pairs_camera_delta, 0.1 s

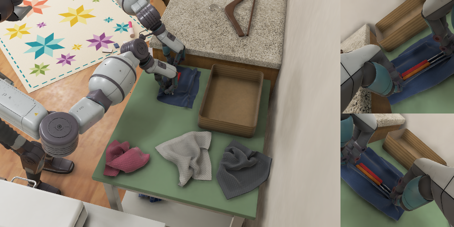R -18 -112 1459, 1 65 76, 100 2 -4, 0, tips 20 52 153, 33 60 154, 6 61 153. L 14 -233 1562, 0 65 76, -96 -20 18, 0, tips 20 -50 154, 30 -64 155, 5 -63 154. Camera 1079, -1 -65 -76

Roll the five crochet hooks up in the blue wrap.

R: position x=+0 y=-2 z=-2 rotation rx=-0.1 ry=-0.1 rz=+0.0 grip=+1 thumb thumb_x=+4 thumb_y=+24 thumb_z=-11 index index_x=-4 index_y=-16 index_z=-7 middle middle_x=+0 middle_y=-6 middle_z=-3 | L: position x=+1 y=-1 z=-2 thumb thumb_x=+4 thumb_y=-21 thumb_z=-7 index index_x=-1 index_y=+15 index_z=-6 middle middle_x=+1 middle_y=+5 middle_z=-2
